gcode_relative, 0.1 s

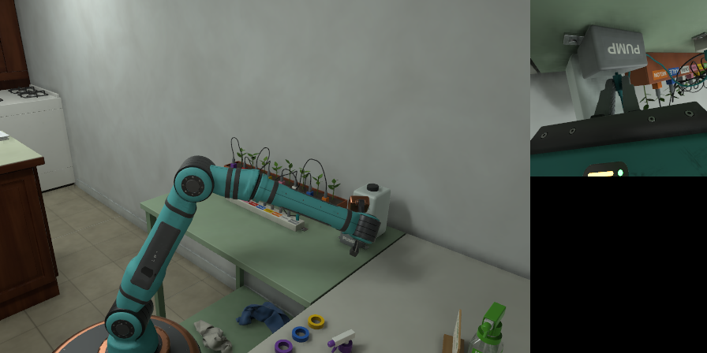R 803 -364 72, 59 65 -47, -74 67 -1, 12. Base. Camera -296 -1232 816, 57 73 -37, 79 -61 1

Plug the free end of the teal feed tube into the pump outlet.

G91 G1 X0.3 Y-0.2 Z-0.4 A0.0 B0.0 C0.0 S0.0
